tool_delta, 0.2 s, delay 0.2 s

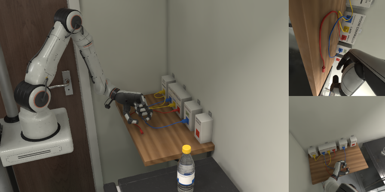R -46 871 1342, 31 41 -86, 94 0 34, 12, tips 25 43 154, 25 91 156, 9 61 105, -14 57 94, -30 55 85. Base. Camera 936, -2 47 88, 100 4 0

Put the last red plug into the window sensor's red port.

R502499501501500500500t500500500i500500500m500500500r500500500l500500500 B500500500
